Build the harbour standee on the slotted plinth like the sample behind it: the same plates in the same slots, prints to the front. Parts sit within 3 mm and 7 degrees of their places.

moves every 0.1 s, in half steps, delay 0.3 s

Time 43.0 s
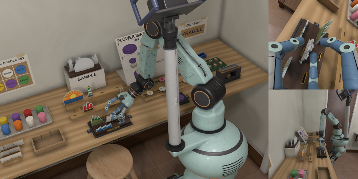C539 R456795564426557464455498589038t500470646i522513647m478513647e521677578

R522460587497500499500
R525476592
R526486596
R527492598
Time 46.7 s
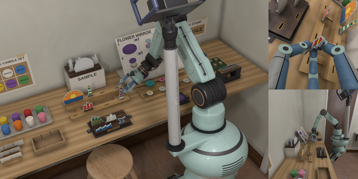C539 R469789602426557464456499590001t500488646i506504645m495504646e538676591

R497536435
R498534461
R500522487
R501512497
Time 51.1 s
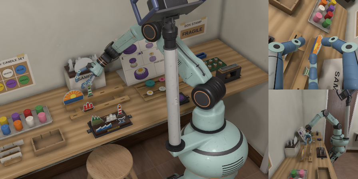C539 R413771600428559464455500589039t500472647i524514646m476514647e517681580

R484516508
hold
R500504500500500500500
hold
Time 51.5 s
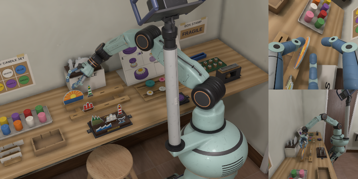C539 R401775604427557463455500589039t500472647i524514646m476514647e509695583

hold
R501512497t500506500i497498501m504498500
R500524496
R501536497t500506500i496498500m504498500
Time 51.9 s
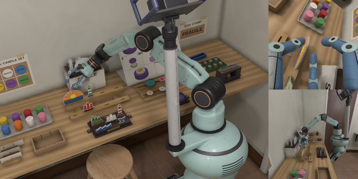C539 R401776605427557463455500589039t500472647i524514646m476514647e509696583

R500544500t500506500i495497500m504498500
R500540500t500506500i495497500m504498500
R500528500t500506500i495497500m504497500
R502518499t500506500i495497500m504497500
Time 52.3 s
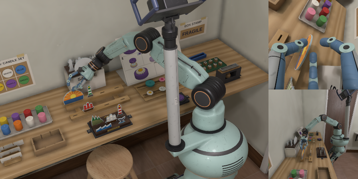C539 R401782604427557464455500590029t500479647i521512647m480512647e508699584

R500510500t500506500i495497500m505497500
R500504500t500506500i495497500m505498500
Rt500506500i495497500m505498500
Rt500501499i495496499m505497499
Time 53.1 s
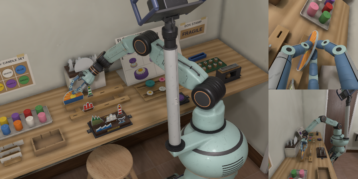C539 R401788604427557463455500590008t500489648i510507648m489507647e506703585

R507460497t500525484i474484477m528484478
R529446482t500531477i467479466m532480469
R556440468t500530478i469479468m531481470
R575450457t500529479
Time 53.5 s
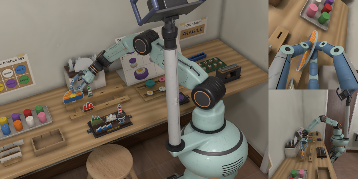C539 R401785604426557464456500590001t500490647i505505646m493505645e507702585

R586466452i469479468
R589482448
R590492448
R592502447500500500500
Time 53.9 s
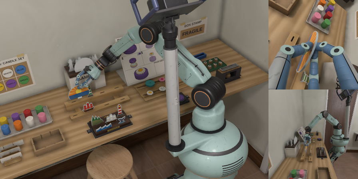C539 R414774597426557464456499590000t500492646i505505645m495505644e514686581

R592512447
R587526449
R581540452
R562556463
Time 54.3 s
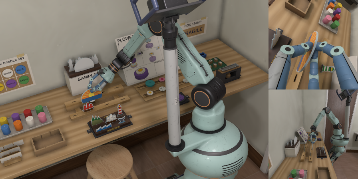C539 R433772585425557465457499590000t500492646i505505645m495505644e525671575

R543564474
R523552487
R507530497
R502512499
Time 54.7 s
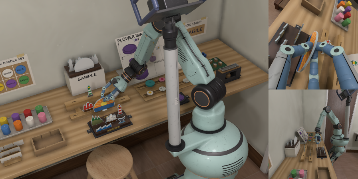C539 R449782576426557465456499590000t500492646i505505645m495505644e528668575

hold
hold
hold
R498504501501498502500
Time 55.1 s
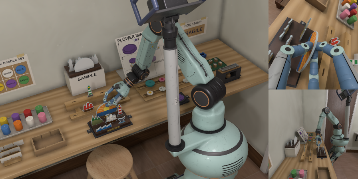C539 R451788575426557464456499590000t500492646i505505645m495505644e526672578

R497508499499498503500
R497510499
R496512500
R496514502
R498514501
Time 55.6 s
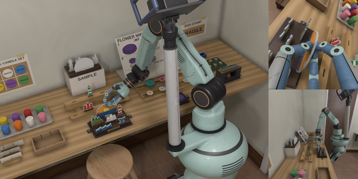C539 R450789575426556463455499589000t500492646i505505645m495505644e525674579

R500514500
R500514500
hold
hold
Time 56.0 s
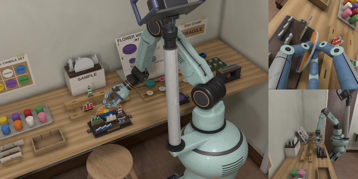C539 R450792575426556463455499589000t500492646i505505645m495505644e523676580

hold
hold
Rt500526482i471481471m527482474
R500500500t500512493i485490489m514491490
Rt500499500i501500500m500500501
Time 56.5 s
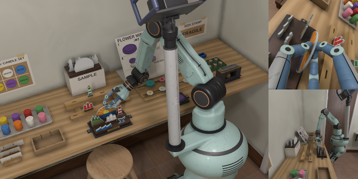C539 R450793575425556463455499589000t500492646i505505645m495505644e523677581

R498500501t500498500i502501500m498501500
Rt500496500i503502500m496502500
R498496501t500488500i512506500m488506501
R500480500t500481499i515507500m485507501
R502462499t500486500i514506501m487506502
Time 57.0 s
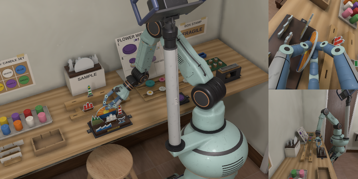C539 R450793575426556463455499589004t500489646i507506646m494506645e523677580

R504440498t500494500m492503501
R507424497t500500501
R524420489m498501500
R544430482
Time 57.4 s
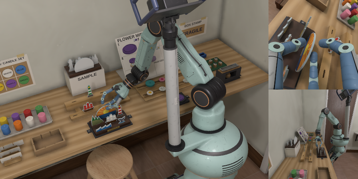C539 R449789575426556463455499589034t500472646i520512646m480512646e525674579

R559452475m499500500
R564474473
R547496478
R527508487
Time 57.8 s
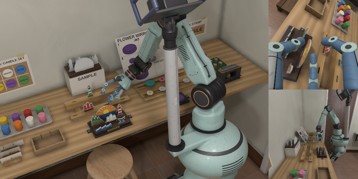C539 R455773573426556464455499590039t500472647i524514647m477514646e535662570

R511510495
hold
hold
hold
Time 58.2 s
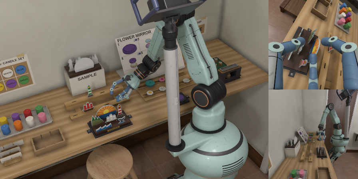C539 R465770569425556464455499590039t500472647i524514647m476514646e542657567

hold
hold
hold
hold
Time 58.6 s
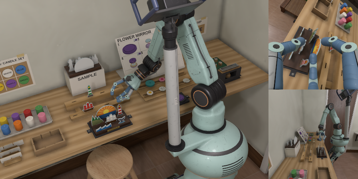C539 R466771569426556463455499589039t500472647i524514647m476514646e541657567

hold
hold
hold
hold
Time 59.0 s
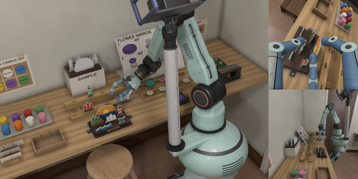C539 R466771569426556463455499589039t500472647i524514647m476514646e541657568

hold
hold
hold
hold
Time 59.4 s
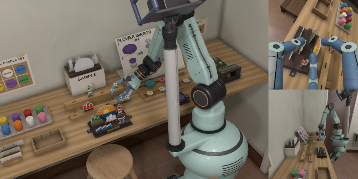C539 R466771569426556463455499589039t500472647i524514647m476514646e541657568

hold
hold
hold
hold
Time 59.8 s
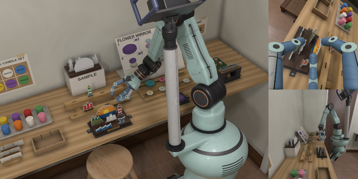C539 R466771569426556463455499589039t500472647i524514647m476514646e541657568

done
